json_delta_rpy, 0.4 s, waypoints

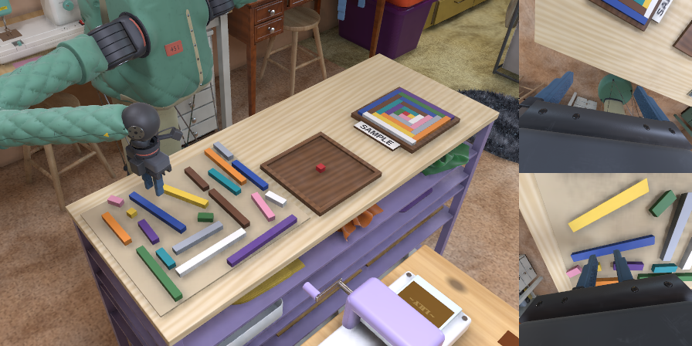R 582 -521 88, 0 1 -100, 100 1 0, 30. L 629 301 292, 0 0 -100, 0 -100 0, 110. Camera 1384 -1063 983, -47 57 -67, 77 64 0

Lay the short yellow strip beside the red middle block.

{"right": {"position": {"x": -36.9, "y": -60.9, "z": -10.1}, "rotation": {"roll": -0.2, "pitch": 0.4, "yaw": 0.5}}, "left": {"position": {"x": 0.4, "y": 0.0, "z": -0.2}}}
